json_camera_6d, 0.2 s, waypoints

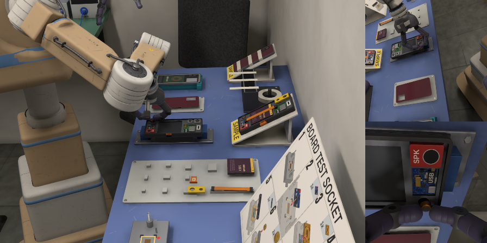R -94 -6 1494, 3 60 80, -100 -1 5, 6, tips 0 -12 130, 0 11 131. L -205 -349 1582, 21 94 -29, -91 29 30, 126, tips 0 75 146, 0 -74 147. Base. Camera 800, -6 -86 -51
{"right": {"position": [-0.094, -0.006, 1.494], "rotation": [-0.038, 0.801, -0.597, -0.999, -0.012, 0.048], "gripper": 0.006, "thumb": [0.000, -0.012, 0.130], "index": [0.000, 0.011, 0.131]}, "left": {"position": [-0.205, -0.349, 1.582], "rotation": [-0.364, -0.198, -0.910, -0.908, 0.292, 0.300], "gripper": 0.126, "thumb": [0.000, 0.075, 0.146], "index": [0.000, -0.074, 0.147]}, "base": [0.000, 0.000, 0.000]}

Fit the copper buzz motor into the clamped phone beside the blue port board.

{"right": {"position": [-0.094, -0.006, 1.493], "rotation": [-0.046, 0.802, -0.595, -0.999, -0.019, 0.051], "gripper": 0.000, "thumb": [0.000, -0.007, 0.127], "index": [0.000, 0.002, 0.126]}, "left": {"position": [-0.205, -0.349, 1.581], "rotation": [-0.365, -0.197, -0.910, -0.908, 0.293, 0.301], "gripper": 0.126, "thumb": [0.000, 0.075, 0.146], "index": [0.000, -0.074, 0.147]}, "base": [0.000, 0.000, 0.000]}
